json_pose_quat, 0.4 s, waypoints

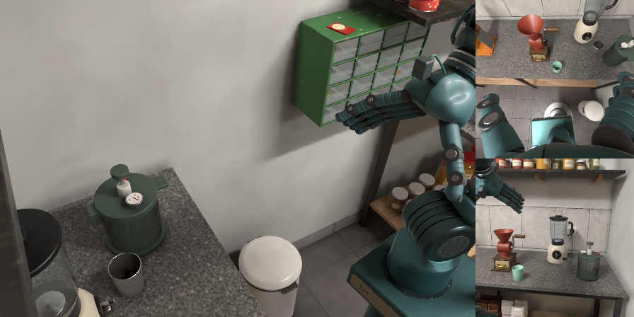R 298 -12 474, 66 -3 -75, -8 -100 -2, 126, tips 0 -100 128, 35 98 131, 12 98 131, -12 98 131, -35 98 131. Camera 764 230 896, -44 -61 -67, -81 59 -1
{"arm": {"position": [0.298, -0.012, 0.474], "rotation": [0.004, 0.934, -0.040, 0.355], "gripper": 0.126, "thumb": [0.000, -0.100, 0.128], "index": [0.035, 0.098, 0.131], "middle": [0.012, 0.098, 0.131], "ring": [-0.012, 0.098, 0.131], "little": [-0.035, 0.098, 0.131]}}

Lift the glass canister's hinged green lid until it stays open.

{"arm": {"position": [0.345, -0.065, 0.422], "rotation": [0.061, 0.947, 0.020, 0.314], "thumb": [0.000, -0.080, 0.142], "index": [0.035, 0.081, 0.142], "middle": [0.012, 0.081, 0.142], "ring": [-0.012, 0.081, 0.142], "little": [-0.035, 0.081, 0.142]}}
